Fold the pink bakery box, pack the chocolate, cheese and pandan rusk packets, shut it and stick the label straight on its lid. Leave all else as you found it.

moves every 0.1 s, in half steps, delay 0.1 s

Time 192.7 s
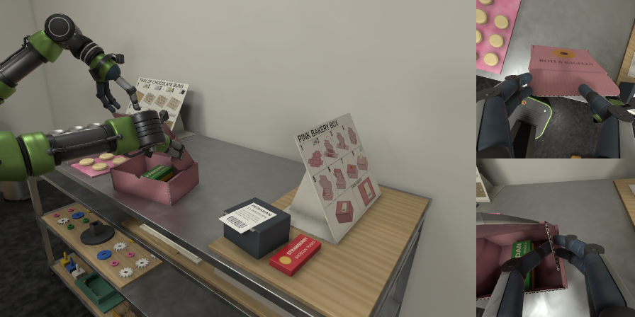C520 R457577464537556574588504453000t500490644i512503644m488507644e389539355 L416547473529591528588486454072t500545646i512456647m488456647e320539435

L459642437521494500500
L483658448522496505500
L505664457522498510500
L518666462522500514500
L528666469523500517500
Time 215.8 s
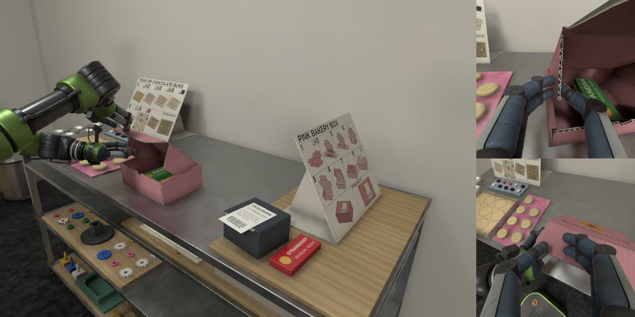C520 R414560474515562577598500481022t500480646i512519647m488519647e384540353 L414587494576518562563502422000t500507644i512492645m488492646e300540423

R502540492544480494500
R501532494537484495500
R502520496524490497500m500501501
Rm500500501
hold
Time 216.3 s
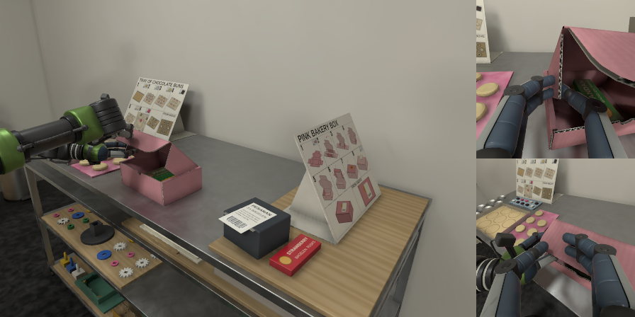C520 R414565473507541591600500492023t500480646i512519647m488521647e382540348 L414587494576518562563502422000t500507644i512492646m488492646e300540423

Rm500499500
Rm500499500
R498504499m500499500
R503518504509500500500m500499500
R507534508518500501500m500499500
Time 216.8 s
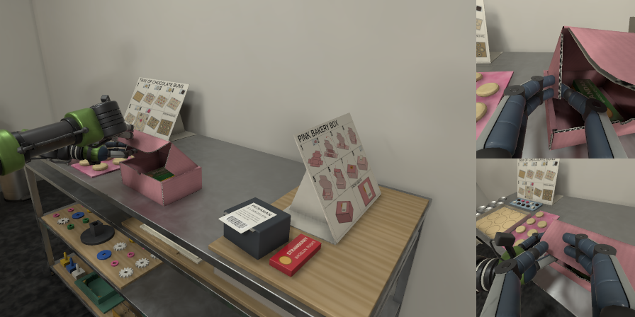C520 R414566473507540591600500493022t500480646i512519647m488520647e382540348 L414587494576518562563502422000t500507644i512492646m488492646e300540423

R515546515522500501500m500499500
R517546518521500500500
R515534515514500499500
hold
hold
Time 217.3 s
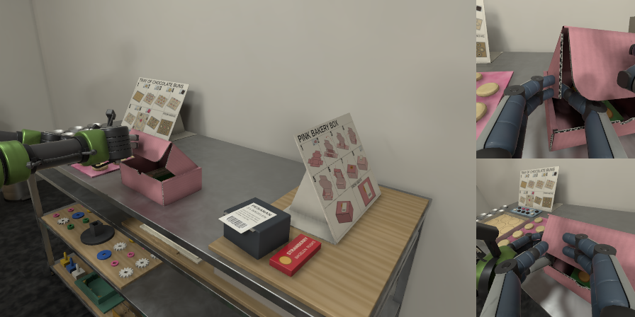C520 R417573476507528596600500493021t500480646i512519647m488517646e383540350 L414587494576518562563502422000t500507644i512492646m488492646e300540423

hold
Rm500503501
R498496499497500501500
R492480494487500502500m500504502
R484460487478502504500
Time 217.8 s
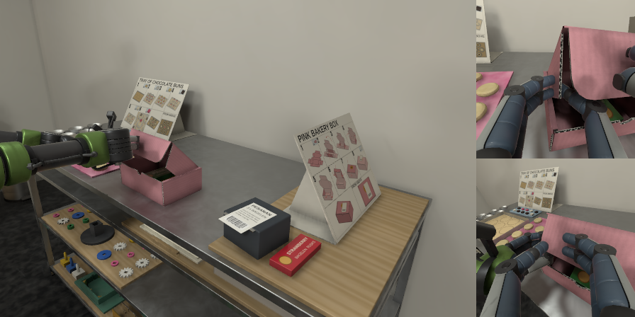C520 R417573476507528596600500492020t500480646i512519647m488517646e384540351 L414587494576518562563502422000t500507644i512492646m488492646e300540423

R483446486467504503500m500505502
R485444490462506502500m500504501 L497498496
R491458495470506502500m500504501
R496476498m500503500
hold
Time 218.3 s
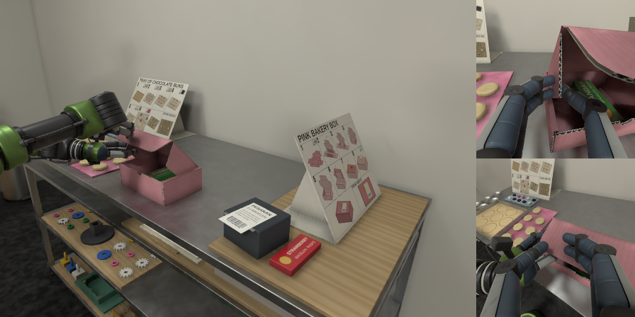C520 R415565474509548587599500489022t500480646i512519647m488520647e383540349 L414587494576518562563502422000t500507644i512492646m488493646e300540423

hold
Rm500501500
hold
Rm500500499
Rm500499500 Lt500485492i500513494m500515493
Rm500499500 Lt500495498i500505498m500505498
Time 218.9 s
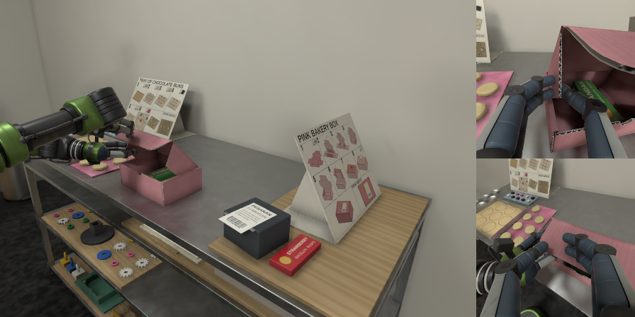C520 R414564474509550586599500489023t500480646i512519647m488521647e383540349 L414587494576518562563502422000t500507644i512492646m488493646e300540423

Rm500499500 Lt500501500i500499500m500499500
Lt500502500i500498500m500498500
Rm500498500 Lt500503500i500497500m500497500
Lt500503500i500496500m500496500
Lt500510500i500491500m500491500
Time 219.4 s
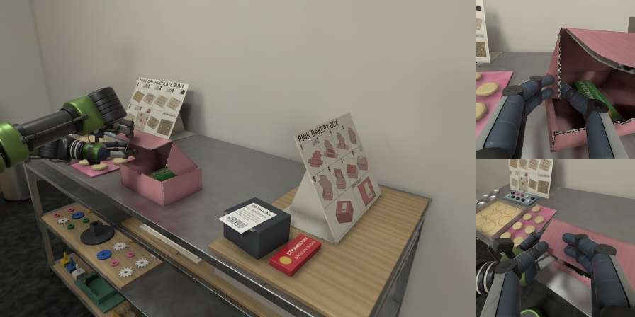C520 R414564474509550586599500489022t500480646i512519647m488520647e383540349 L414587494576518562563502422003t500510645i512489646m488490646e300540423

Li500493500
hold
hold
Lt500501501
Rm500499499
hold
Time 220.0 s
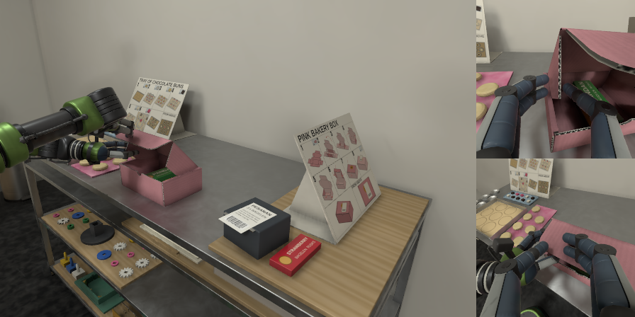C520 R414564474509550586599500489022t500480646i512519647m488519647e383540349 L414587494576518562563502422021t500520645i512481646m488481646e300540423

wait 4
Rm500501501 L499500497
hold
hold
L501498498
hold
hold
Rm500502501 L483498484499502502500
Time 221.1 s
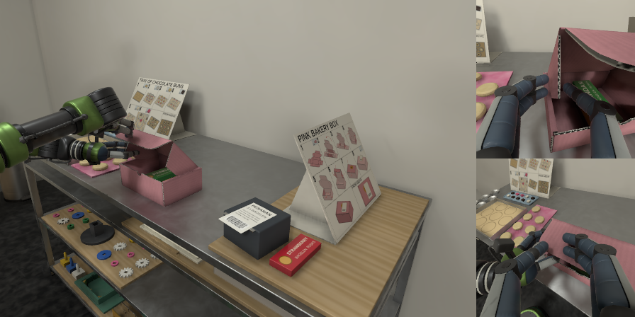C520 R414564474509550586599500489021t500480646i512519647m488518647e383540349 L414587494576518562563502422022t500520646i512481646m488481646e300540423

L467496469495502504500
L448494454492504507500
Rm500502500 L439490453487504511500
L433484480481504519500
L433476514476502528500
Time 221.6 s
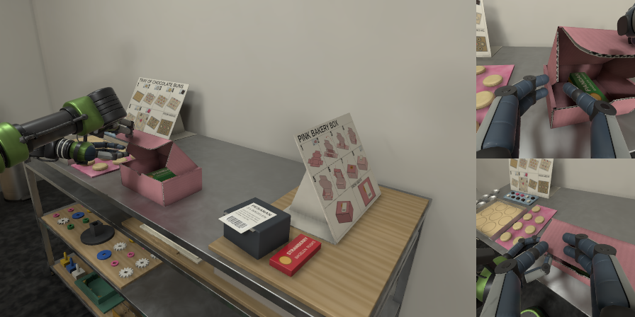C520 R414564474509550586599500489022t500480646i512519647m488519647e383540349 L406586487577525559561501421022t500520646i512481646m488481646e294538417

L448462538473498533500
L466448546471494537500
L493430542468492538500
L513418539468490538500
Rm500501500 L524410536468488538500
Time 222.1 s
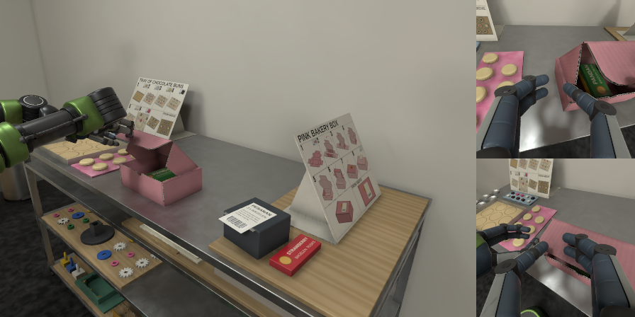C520 R414564474509550586599500489022t500480646i512519647m488520646e383540350 L399578494567553552562500421022t500520646i512481646m488481646e294537413

Rm500500501 L529410534469488536500
L540416531468486535500
L553430524466486534500
L575454513465486531500
Rm500500499 L595476505462488529500
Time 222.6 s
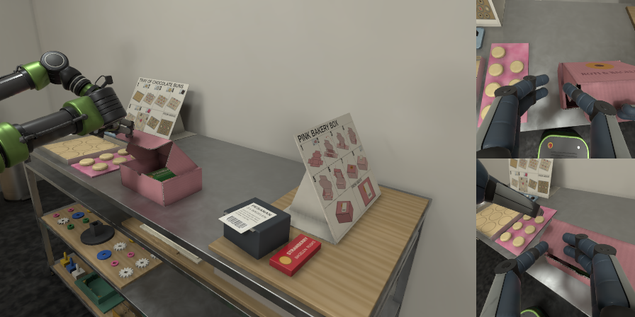C520 R414564474510550586599500489022t500480646i512519647m488519647e383540349 L406562500546578543569499427022t500520646i512481646m488481646e307540428

L610494498461488527500
L618506495460488524500
L616526494464490521500
L610544498467492519500
L597562502475496516500
